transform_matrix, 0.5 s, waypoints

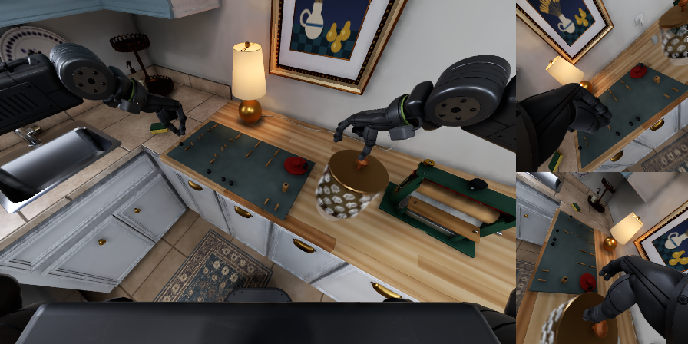R 425 -236 368, 1 1 -100, 88 47 1, 62, tips 13 2 105, 20 77 106, 5 77 105, -8 34 56, -18 33 50. L 485 203 370, -4 -6 -100, -83 55 0, 0, tips 12 -36 104, 20 -42 105, 5 -44 105, -8 -35 51, -18 -34 46. Base. Head 0 52. Camera 111 -11 663, 62 1 -78, 0 -100 -1
right matrix: -0.471 0.882 0.005 0.425 0.882 0.471 0.010 -0.236 0.007 0.009 -1.000 0.368; gripper: 0.062; thumb: 0.013 0.002 0.105; index: 0.020 0.077 0.106; middle: 0.005 0.077 0.105; ring: -0.008 0.034 0.056; little: -0.018 0.033 0.050
left matrix: -0.553 -0.832 -0.036 0.485 -0.830 0.555 -0.063 0.203 0.073 -0.005 -0.997 0.370; gripper: 0.000; thumb: 0.012 -0.036 0.104; index: 0.020 -0.042 0.105; middle: 0.005 -0.044 0.105; ring: -0.008 -0.035 0.051; little: -0.018 -0.034 0.046
base: 0.000 0.000 0.000
head: 0.001 0.907

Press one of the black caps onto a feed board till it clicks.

right matrix: -0.471 0.882 0.002 0.430 0.882 0.471 0.010 -0.234 0.008 0.007 -1.000 0.367; gripper: 0.063; thumb: 0.013 0.001 0.105
left matrix: -0.552 -0.833 -0.040 0.489 -0.830 0.554 -0.064 0.205 0.075 -0.002 -0.997 0.368; thumb: 0.013 -0.039 0.103; index: 0.019 -0.039 0.104; middle: 0.005 -0.042 0.105; ring: -0.009 -0.034 0.051; little: -0.017 -0.033 0.047
base: 0.000 -0.001 0.000
